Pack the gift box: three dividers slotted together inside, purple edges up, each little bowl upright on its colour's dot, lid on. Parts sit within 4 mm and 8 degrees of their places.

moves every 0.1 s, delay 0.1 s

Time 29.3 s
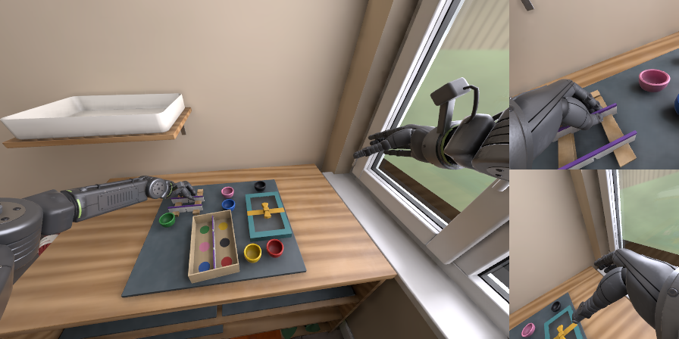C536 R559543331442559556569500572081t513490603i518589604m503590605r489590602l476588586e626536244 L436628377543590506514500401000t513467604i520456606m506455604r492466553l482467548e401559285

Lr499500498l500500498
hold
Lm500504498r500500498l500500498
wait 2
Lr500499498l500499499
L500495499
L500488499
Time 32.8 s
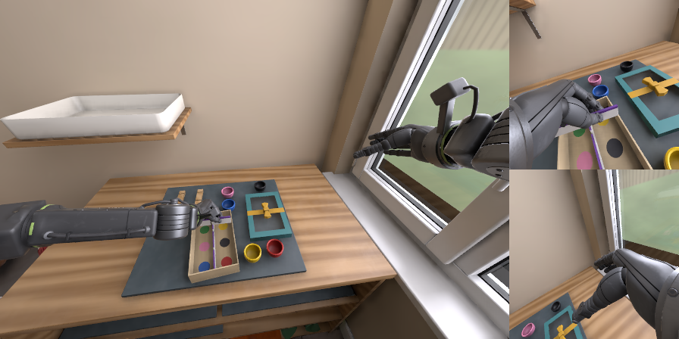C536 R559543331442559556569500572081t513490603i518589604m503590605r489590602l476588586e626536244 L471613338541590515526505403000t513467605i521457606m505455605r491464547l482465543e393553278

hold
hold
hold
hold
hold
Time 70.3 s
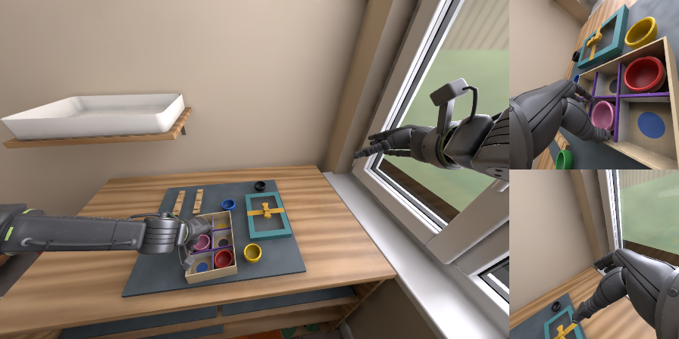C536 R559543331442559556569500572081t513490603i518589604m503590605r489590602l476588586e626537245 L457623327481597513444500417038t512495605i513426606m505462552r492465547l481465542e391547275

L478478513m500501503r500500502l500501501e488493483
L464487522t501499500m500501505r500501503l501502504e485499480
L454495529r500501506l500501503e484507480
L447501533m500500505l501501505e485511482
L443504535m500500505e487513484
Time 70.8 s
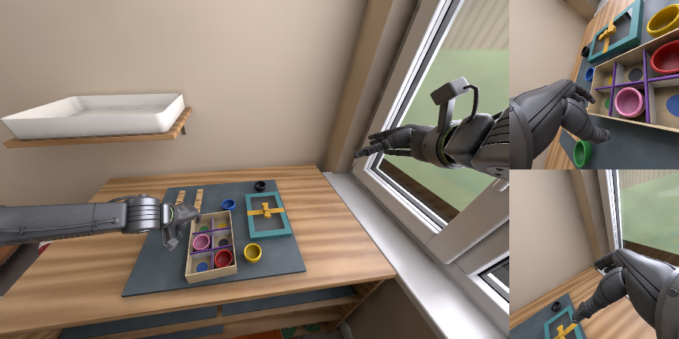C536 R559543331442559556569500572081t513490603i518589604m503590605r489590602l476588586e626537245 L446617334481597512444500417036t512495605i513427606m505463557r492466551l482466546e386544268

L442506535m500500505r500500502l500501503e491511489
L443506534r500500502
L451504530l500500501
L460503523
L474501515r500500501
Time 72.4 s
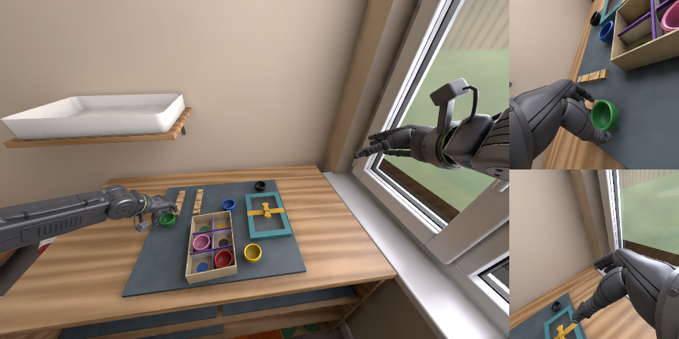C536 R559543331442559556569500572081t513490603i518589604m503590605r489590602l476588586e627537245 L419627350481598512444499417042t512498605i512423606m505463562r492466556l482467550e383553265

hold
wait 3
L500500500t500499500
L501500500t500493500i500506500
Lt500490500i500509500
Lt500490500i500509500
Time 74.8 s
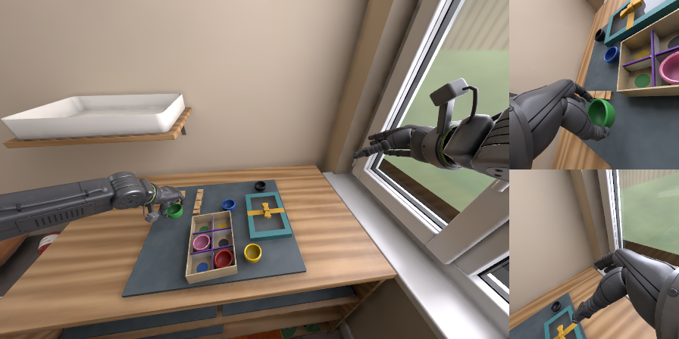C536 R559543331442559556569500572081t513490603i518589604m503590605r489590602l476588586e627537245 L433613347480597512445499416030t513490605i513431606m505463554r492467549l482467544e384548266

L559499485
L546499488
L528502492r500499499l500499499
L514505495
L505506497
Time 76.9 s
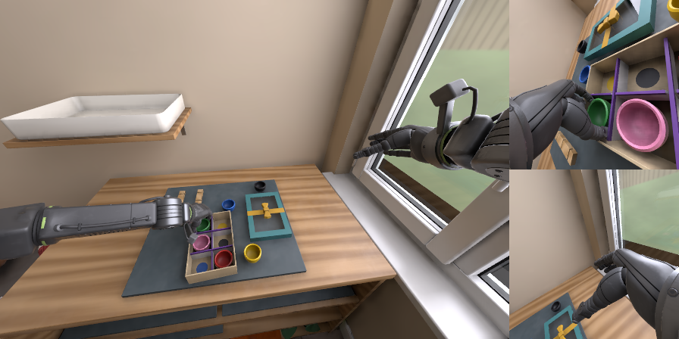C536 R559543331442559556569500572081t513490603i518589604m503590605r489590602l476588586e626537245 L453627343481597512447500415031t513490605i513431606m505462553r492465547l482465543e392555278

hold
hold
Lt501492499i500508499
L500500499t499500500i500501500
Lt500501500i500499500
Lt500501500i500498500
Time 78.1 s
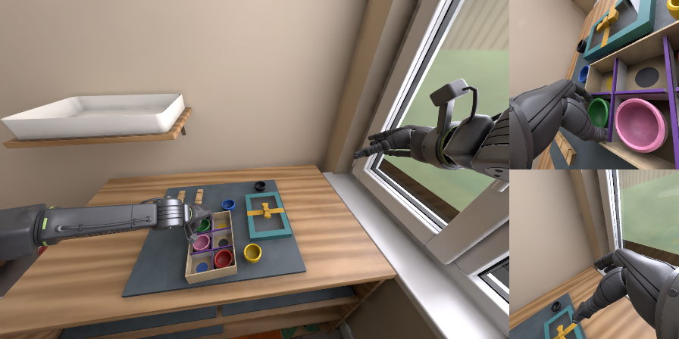C536 R559543331442559556569500572081t513490603i518589604m503590605r489590602l476588586e626537245 L453628343481597512447500415035t513493605i513428606m505462553r492465547l482465543e392555278

L500482499
L499475499
L495471499t499500500
L488469497t500501500m500501502r500500501l500500501e492480488
L479470496503500497500t500500499m500501505r500501503l500501503
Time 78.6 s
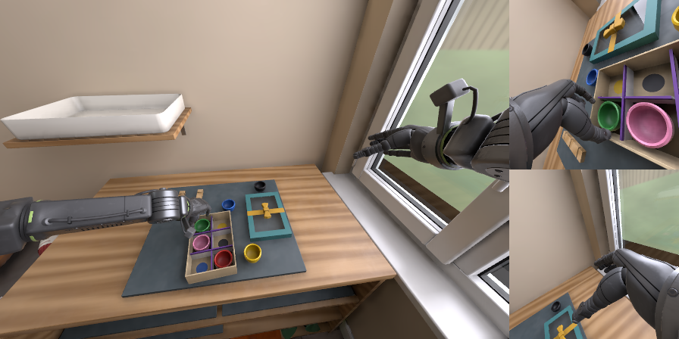C536 R559543331442559556569500572081t513490603i518589604m503590605r489590602l476588586e626537245 L453620343481597512447500415037t513494605i513428606m505462553r492465547l482465543e391552276

L470472494507500492500t500500499m500500505
L461473492510499487500t500499500m500500505r500501506l501502504
L451473491512499485500m500500505l500500503
L445472491513499484500
L442471490513499484500r500500502l500500501
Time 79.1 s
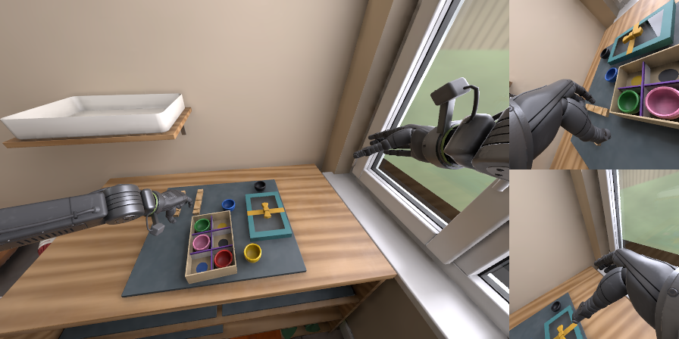C536 R559543331442559556569500572081t513490603i518589604m503590605r489590602l476588586e626537245 L439608341494597523448517416036t513494604i513428606m505463561r492466554l482466548e381550261

L441471490513499484500l500500501
L441470490513499485500t500501500r500500501
L447473491513499486500r500500501l500500501
L456478493511499489500
L470485495507499492500l501501501
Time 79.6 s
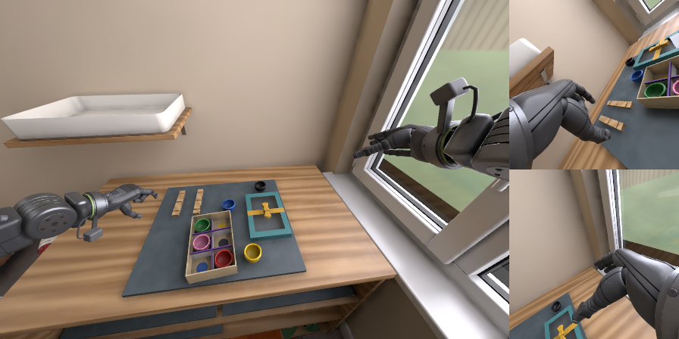C536 R559543331442559556569500572081t513490603i518589604m503590605r489590602l476588586e627537245 L417596337514591540455542421036t513494605i513428606m505463562r492466555l481466549e372554236

L483491498
hold
hold
hold
hold
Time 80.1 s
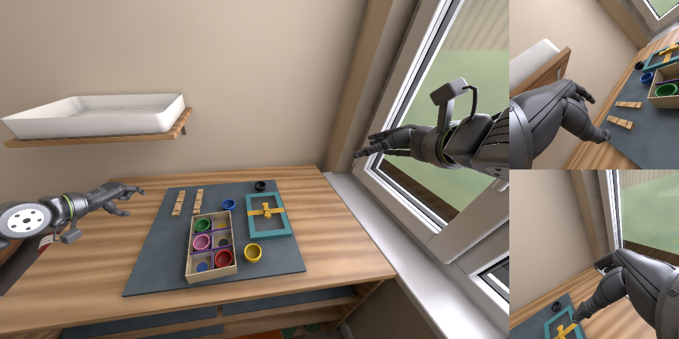C536 R559543331442559556569500572081t513490603i518589604m503590605r489590602l476588586e627537245 L411593337518588544458547423036t513494605i513428606m505463562r492466556l482467550e372556230

hold
Ri499500500m500494500r500499500
Ri497500500m500472495r500483501l501493503
Ri496500500m501453477r501456489l503469505
Ri496500500m502456463r502447464l506449489
Rm502475466r502463455l505453465
Rm501492480r501486465l504476460
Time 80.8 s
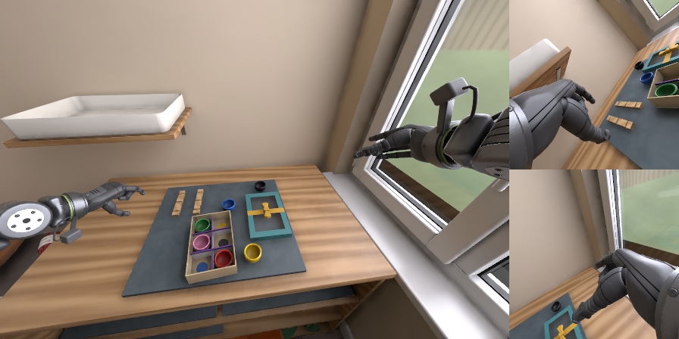C536 R559543331442559556569500572062t513490603i513589604m505540578r491539581l479545586e627537245 L411593337518588544458547422036t513494605i513428606m505463562r492466556l482467550e372556230

Rm500498493l501496474
Rm500499495r500500496l500500493
Rr500500498l500500498
R501500501
R503501506501498501500
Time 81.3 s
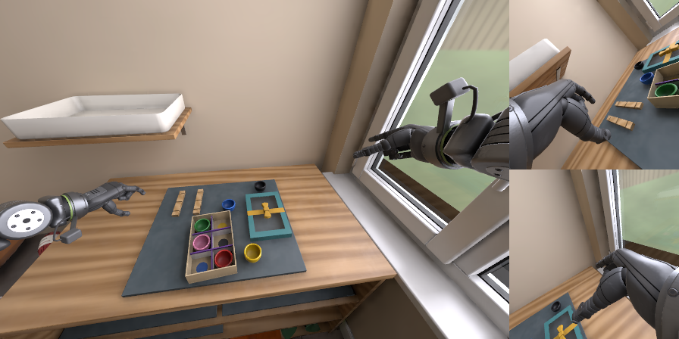C536 R559543331442559556569500572060t513489603i513588604m505536563r491534556l482532552e627537245 L411593337518588544458547422036t513494605i513428606m505463562r492466556l482467550e372556230

R506504515502496502500l500500499e503518511
R508508526503494503500e505532520
R507516537503491503500e504544531
R503525547504489501500e501554541
R493537555504486499500e494562551
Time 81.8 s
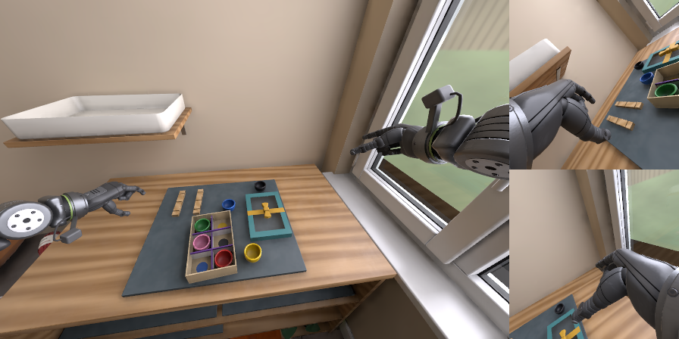C536 R561546341436555553564500577060t513489603i513588604m505536562r491534556l482533550e628545251 L411593337518588544458547422036t513494605i513428606m505463562r492466556l482467550e372556230

R478549561505483495500e484566559
R458560564506480491500e472567566
R434567562507477486500e459563572
R411571556509474481500e446555575
R391570544511471476500e435545573
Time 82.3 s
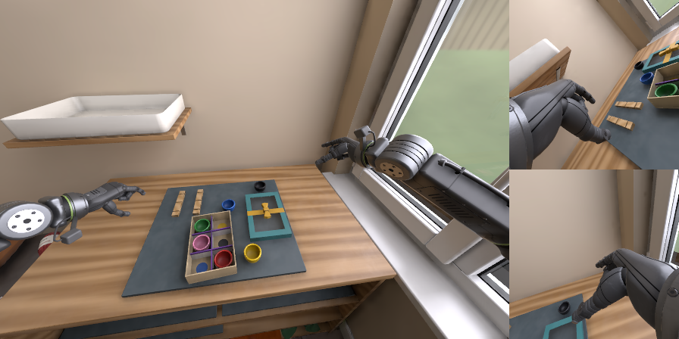C536 R547568365429559539540489591060t513489603i513588604m505536562r491534556l482533550e620571274 L411594337518588544458547422036t513494605i513428606m505463562r492466556l482467550e372556229

R378565530515469472500e428534568
R373557515518468470500e424524560 L500499498
R377549502520468470500e424516551
R387539492521471472500e429508541
R404531486520474476500e438503531
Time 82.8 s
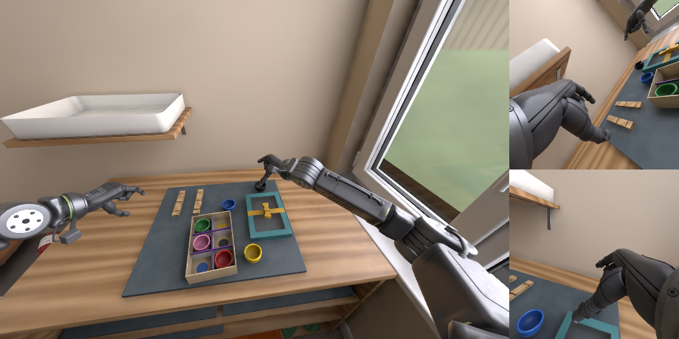C536 R500594374442578525490463592060t513489603i513588604m505536562r491534556l482533550e593585300 L411594336518588544458547422036t513494605i513428606m505463562r492466556l482467550e372556229

R425522485517479480500e450500522
R448515487513485486500e465499514
R470508491508491492500
hold
R496500497
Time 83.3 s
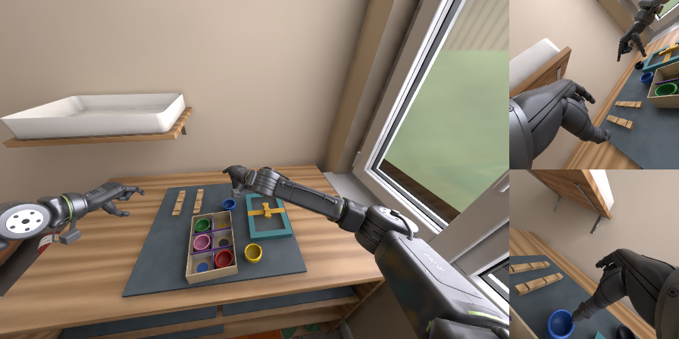C536 R475602370454584529459452577060t513489603i513588604m505536562r491534556l482533550e574586309 L411593336518588544458547422036t513494605i513428606m505463562r492466556l482467550e372556229

hold
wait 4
R502499498
hold
hold
hold
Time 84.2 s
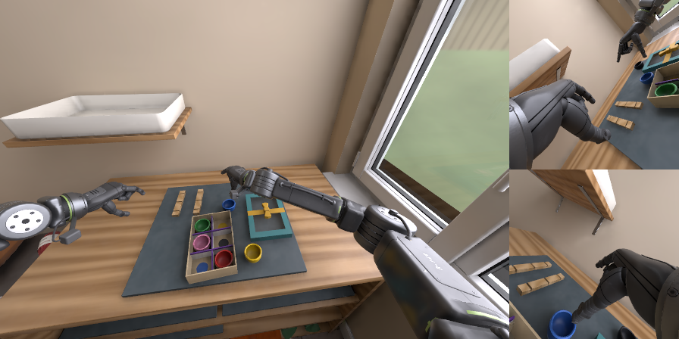C536 R474602369455584529458451577060t513489603i513588604m505536562r491534556l482533550e573585309 L411593336518588544458547423036t513494605i513428606m505463562r492466556l482467550e372556229

R501503500498499498500t500503501i500497501
R500507500495498495500t500508501i500492501
R500514501490497492500t500511501i500492501
R499518501486496490500t500506500i500496500
R499523501483496488500t500504500i500502499
R499524501482495488500t500502500i500504498
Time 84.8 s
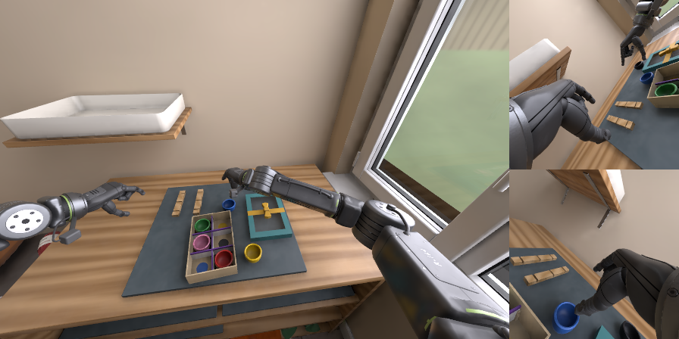C536 R474606369460590520453462580045t513499605i513577607m505536562r491534556l482533550e571582311 L411593336518588544458547422036t513494605i513428606m505463562r492466556l482467550e372556229

R499524501482495487500i500504498
R499523501483495487500i500504498
R499520501485496489500i500504498
R499516500488496491500t500506501i500502500
R500510499492497495500t500522499i500486501m500500498r500500498l501501498
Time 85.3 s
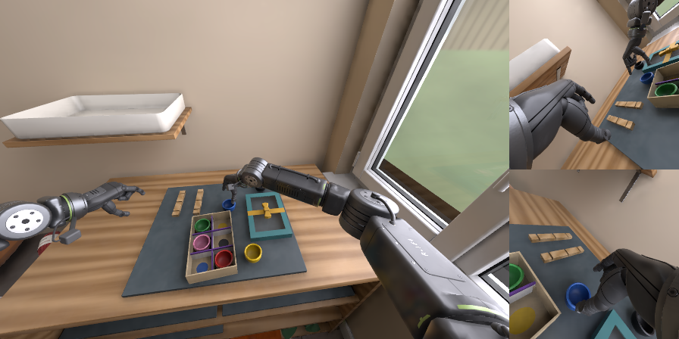C536 R474616369477597495443491582043t513501604i513577607m505536562r491534556l482533550e563577314 L411593336518588544458547422036t513494605i513428606m505463562r492466556l482467550e372556229

R500505499t499500500i500503498m500501500r500501500l501500500
R501501499498500499500t500494499r500500501
R501500499i500509498m500500501r500500501
Ri500501499
Rt500498500
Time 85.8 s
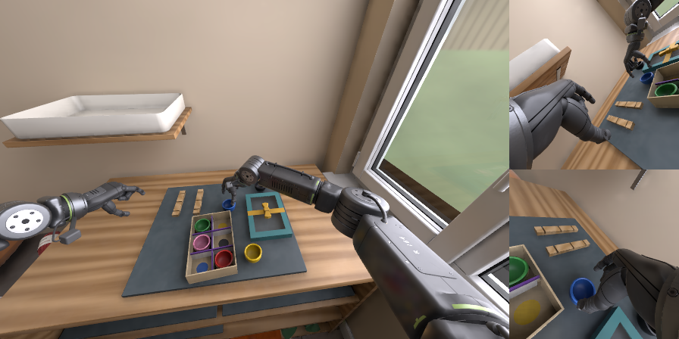C536 R474619369482597487441500581042t513503605i513579606m505537562r492534556l482533550e559576314 L411593336518588544458547423036t513494605i513428606m505463562r492466556l482467550e372556229

hold
hold
R500507500
R500516500
R500523500e495508498
R500524499
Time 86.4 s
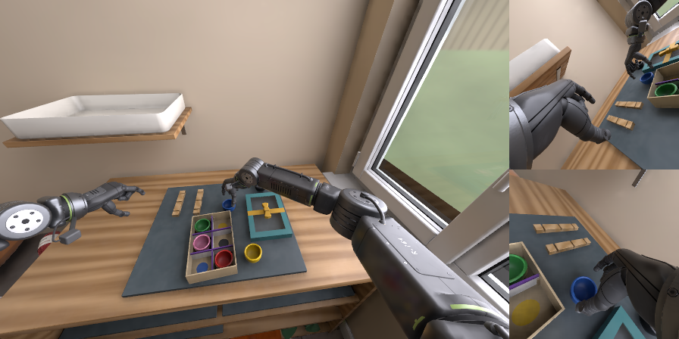C536 R474622369482597487441500581043t513501605i513577605m505537562r492534556l482533550e558577314 L411593336518588544458547423036t513494605i513428606m505463562r492466556l482467550e372556229

R501517499
R501510499
hold
hold
hold
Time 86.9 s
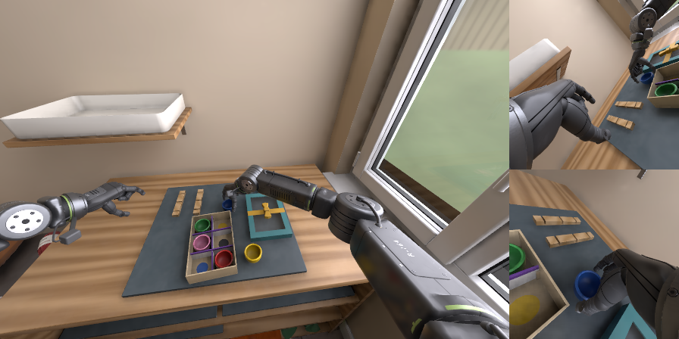C536 R473628369482597487441500581043t513501605i513577605m505537562r492534556l482533550e557580314 L411594336518588544458547423036t513494605i513428606m505463562r492466556l482467550e372556229

hold
R501499498t500502500i500497500
Rt500508500i500491500
Rt500511500i500488500
R501499498t500511500i500490500
Rt500499500i500499500
Rt500504500i500494500m500500499r500500499l500500499
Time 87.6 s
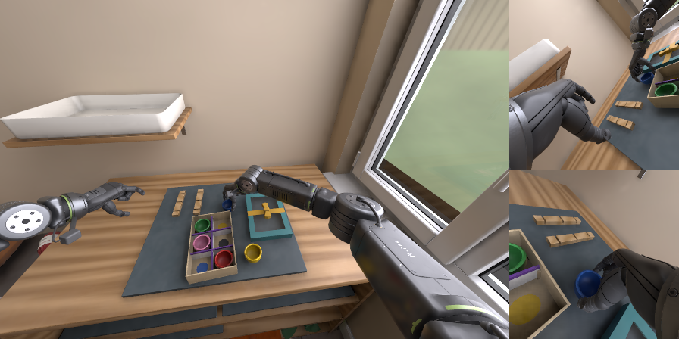C536 R473628369482597487441500581033t513507605i513569605m505537562r492534556l482533550e558580314 L411594336518588544458547423036t513494605i513428606m505463562r492466556l482467550e372556229

Rt501510500i501488499m500500497r500500497l500500498
Rt501515499i501485498
Rm500500497l501500498
R501498499t500517498i501485498m500500497r500500498l501500498
R501492499r500500498
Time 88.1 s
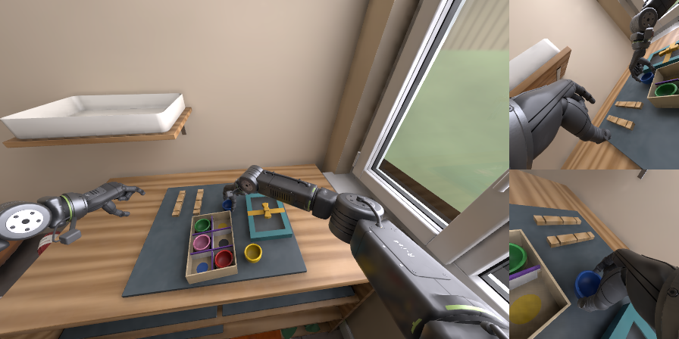C536 R473628369482597487441500581032t513507605i513568605m505537559r492534553l482533548e558580314 L411594336518588544458547423036t513494605i513428606m505463562r492466556l482467550e372556229

R501483499m500500497r500500498l500500498
R501471499
R501463498m500500498r500500498l500500498
R499463488500499500500i502484498m500500498r500500498
R496469476500498500500
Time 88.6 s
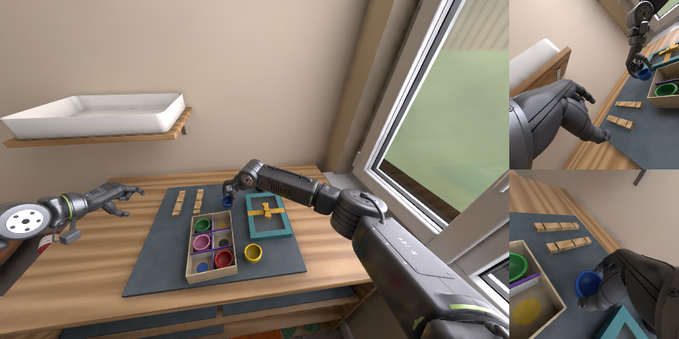C536 R473621369482597487441500581032t513508605i512568605m505537555r492533551l482533546e559577314 L411594336518588544458547423036t513494605i513428606m505463562r492466556l482467550e372556229

R492478459500493500500
R489488445500489500500m500501499r500501499l500501499e514496499
R487494435500486500500
R486498430499485500500
R485499427499485500500
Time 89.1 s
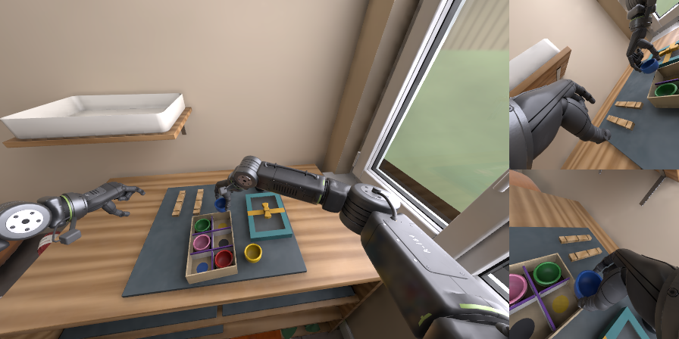C536 R470613353483598486434499575032t512508605i513568605m505537553r492534549l482533544e564574314 L411593336518588544458547423036t513494605i513428606m505463562r492466556l482467550e372556229

R485500426499486500500m500500499r500501499l500501499
R485500426499486500500e498506499
R485500428499486500500e493505500
R487500437499488501500e491502501
R490500450499490500500r499501499e491503501
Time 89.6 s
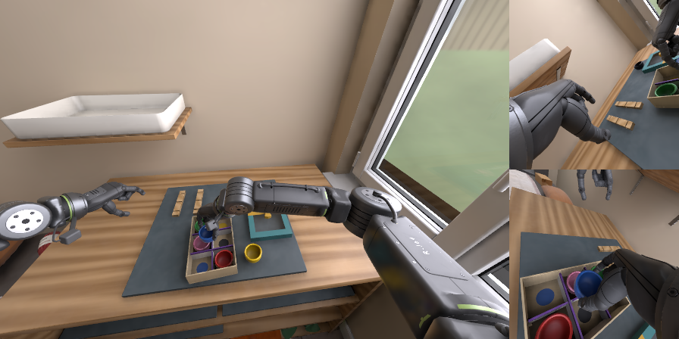C536 R464612324487598483421500561032t512508605i513568605m505538552r492535548l482535543e564576314 L411593336518588544458547423036t513494605i513428606m505463562r492466556l482467550e372556229

R494502467
R498505483
R500506493
R500505497
R500503498
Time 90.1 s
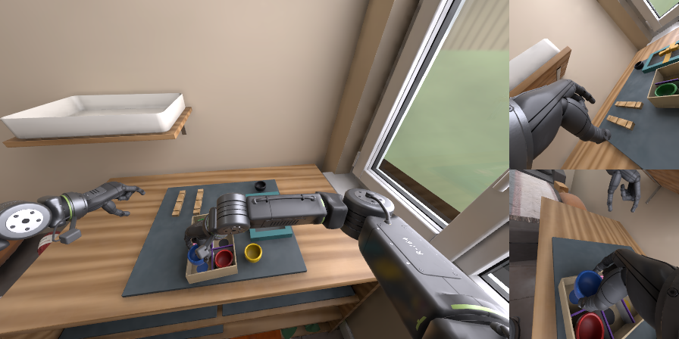C536 R462614311488597481416500554032t512508605i513568605m505538552r491536547l482535543e562577314 L411593336518588544458547422036t513494605i513428606m505463562r492466556l482467550e372556229

R501502499
hold
hold
hold
R500507500500500501500
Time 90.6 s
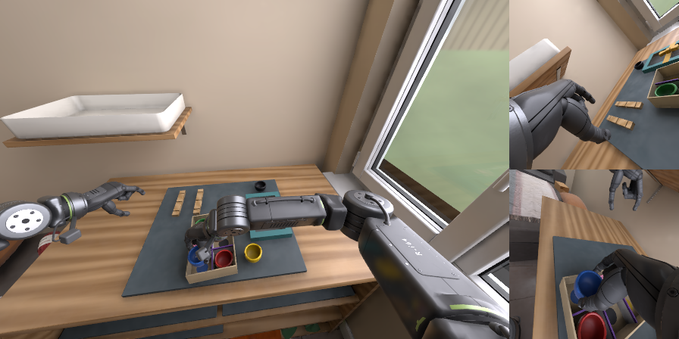C536 R462615310488597481416500554032t512508605i513568605m505538552r491536547l482535543e562578314 L411593336518588544458547423036t513494605i513428606m505463562r492466556l482467550e372556229

R499515500
R499522500
R500524500
R501524499
R501521499
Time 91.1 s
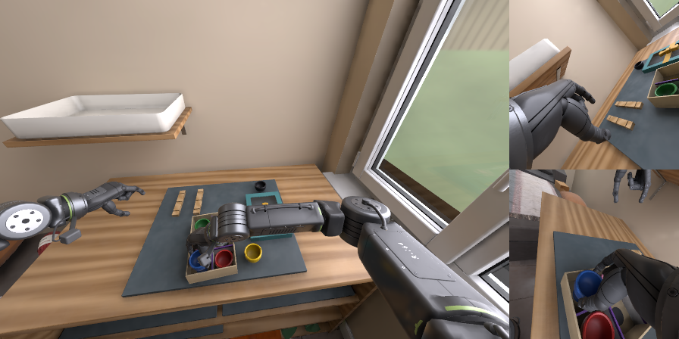C536 R461622311488597481415500553032t512508605i513568605m505538552r491536547l482535543e562582313 L411593336518588544458547422036t513494605i513428606m505463562r492466556l482467550e372556229

R501516499
hold
R501504499
hold
hold
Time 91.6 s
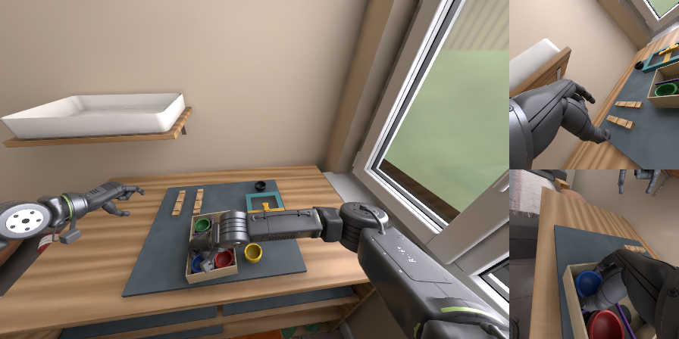C536 R461627311488597481416500554032t512508605i513568605m505538552r491536547l482535543e562585311 L411593336518588544458547423036t513494605i513428606m505463562r492466556l482467550e372556229

hold
Rt501512499i501488498
Rt500504500i500496500
R501500500t500499500i500501500
Rt500499500i500501500
Rt500498500i500502500
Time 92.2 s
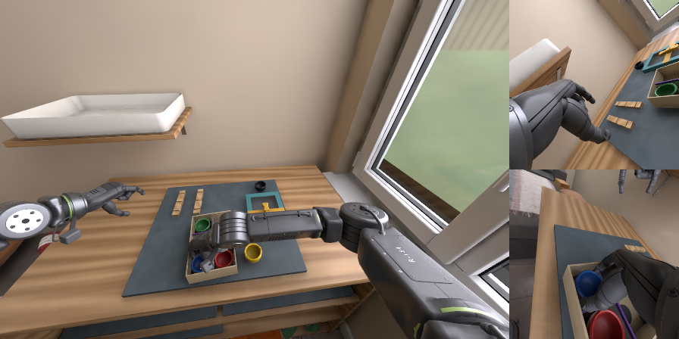C536 R461627311488597481416500554034t513506605i513569605m505538552r491536547l482535543e562585311 L411593336518588544458547423036t513494605i513428606m505463562r492466556l482467550e372556229

hold
hold
hold
R501498499t499498500
R501492499
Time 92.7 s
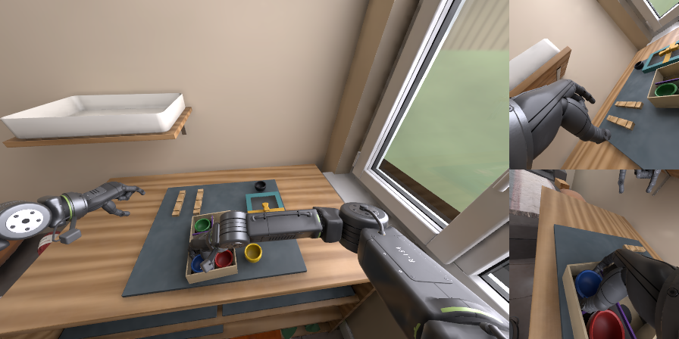C536 R461627311488597481416500554036t513506605i513571606m505538552r491536547l482535543e562585311 L411593336518588544458547423036t513494605i513428606m505463562r492466556l482467550e372556229

R501486499
R501479499t500499500i500501500m500500501
R502475500t500501500i500502500m500499504r500498502l501498502e500482506
R506474510501499500500t500502500m500498506r500498505l500499504e504479506
R513477522502499499500m500499506r500499504e510481504
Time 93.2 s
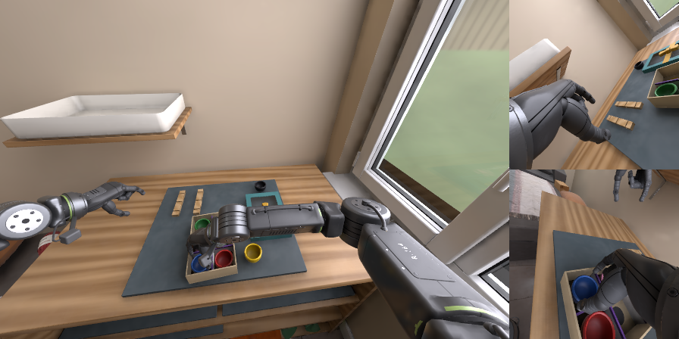C536 R461621311487597481416500554037t512504605i513572606m505537555r491534548l482534544e562582313 L411593336518588544458547423036t513494605i513428606m505463562r492466556l482467550e372556229

R521485538505500497500m500500505r500500503l500500502e515483502
R528492551507500495500m500501504l500500501
R532498559508500495500r500500502l501500501
R534501563509500495500m500500502
R535502564509500495500r500500502l501500501
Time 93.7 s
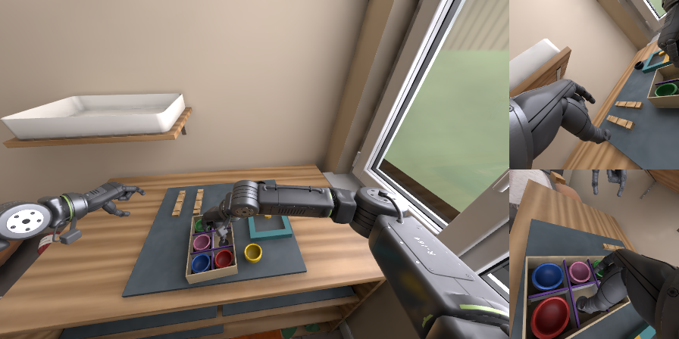C536 R470616329492599488415500553036t512506605i513573606m505537562r491534552l482533547e568575314 L411594336518588544458547423036t513494605i513428606m505463562r492466556l482467550e372556229

R535502564509500494500r500500502l500500501
R535502564509500494500l500500501
R535502564509500494500r500500502l500500501
R535502564509500495500l500500501e499493502
R535502564509500495500e495493503
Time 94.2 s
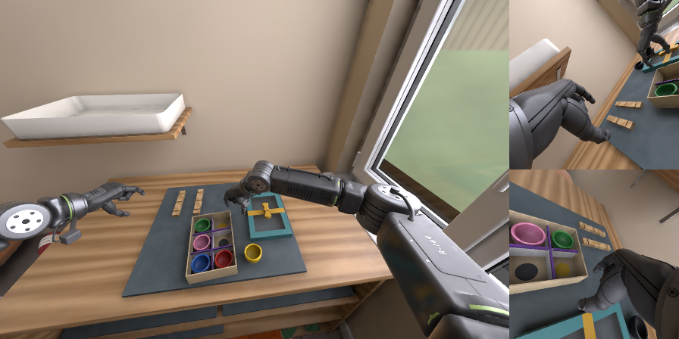C536 R484618356500600500415500552036t512506605i513573606m505536562r491534555l482533549e572573313 L411594336518588544458547422036t513494605i513428606m505463562r492466556l482467550e372556229

R535502564509500495500
R535501564510500495500l501500501
R534502564510500494500
R534502563509500494500
R530502555508500495500
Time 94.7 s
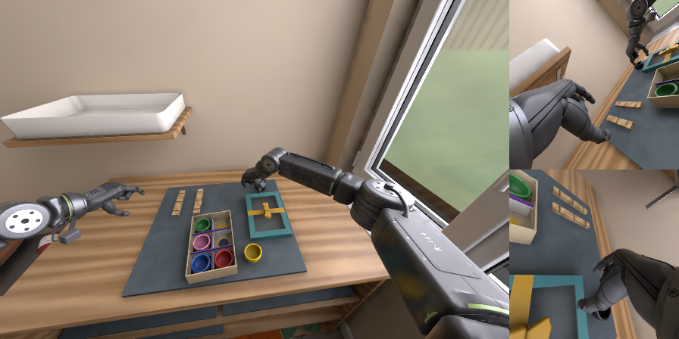C536 R497618384507599512415500552036t512506605i513573606m505536562r491534556l482533550e568570314 L411593336518588544458547422036t513494605i513428606m505463562r492466556l482467550e372556229

R525502545507500496500
R516502529
R509501515
hold
hold
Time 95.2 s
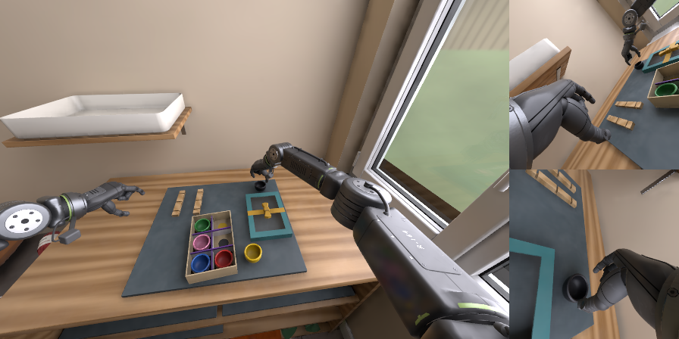C536 R505619399511598519415500552036t512506605i513573606m505536562r491534556l482533550e558571316 L411593336518588544458547422036t513494605i513428606m505463562r492466556l482467550e372556229

hold
hold
R501508497t501496500i500504500
R502516496501501499500
R502522497t500496500
R502523498
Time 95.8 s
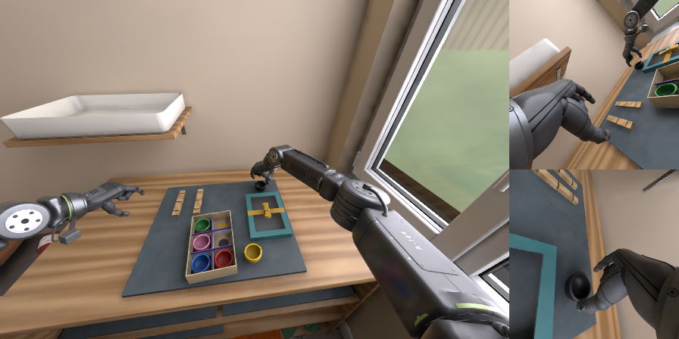C536 R506622399512597519415500552041t513503605i513576606m505536562r491534556l482533550e558572315 L411593336518588544458547423036t513494605i513428606m505463562r492466556l482467550e372556229

R501518498t500499500i500501500
hold
R500504498
hold
hold
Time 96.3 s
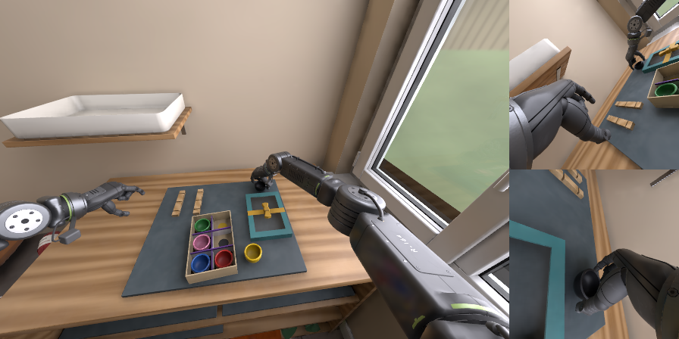C536 R506628399512597520415500553043t513501605i513577606m505536562r491534556l482533550e557575315 L411593336518588544458547423036t513494605i513428606m505463562r492466556l482467550e372556229

hold
Rt500502500i500498500
Rt500507500i500493500
R501499499t500511500i500489500
Rt500510500i500489500
Rt500499500i500500499
Rt500503500i501496500m500500499r500500499l500500499
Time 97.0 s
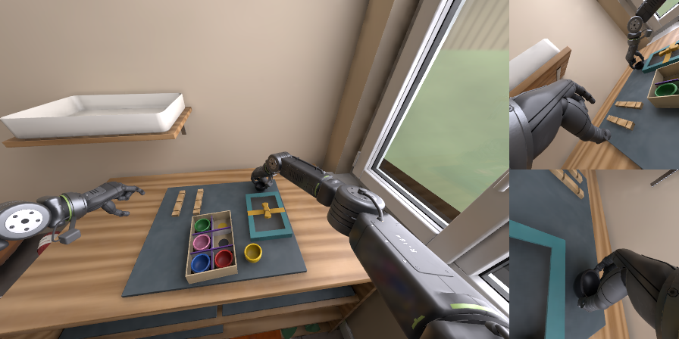C536 R505628399512597520415500553032t513508605i512569606m505536562r491534556l482533550e556575315 L411593336518588544458547422036t513494605i513428606m505463562r492466556l482467550e372556229

Rt500510499i501490499m500500497r500500497l500500498
Rt501514499i501486499
Rm500500497l501500498
Rt501516498i501484498m500500497r500500498l501500498
Rr500500498
